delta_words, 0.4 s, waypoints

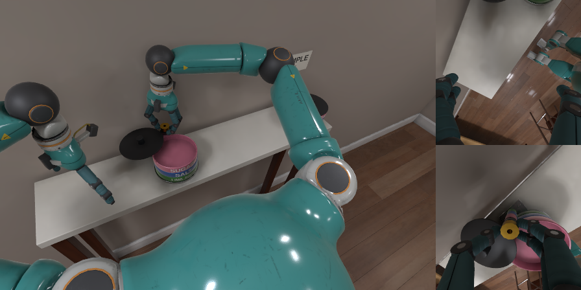R -143 542 550, -8 100 1, 97 8 -21, 25, tips 0 -21 146, 12 21 147, -12 20 147. L -291 500 309, 0 100 -1, 85 0 -53, 126, tips 0 88 137, 12 -87 138, -12 -87 138. Base. Camera 651, 4 75 66, 100 -6 0

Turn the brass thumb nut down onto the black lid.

R left 1 away 1 cw 17 close 19t500512495i500490496m500491496 L right 0t500500500i500500500m500500500 B500500500
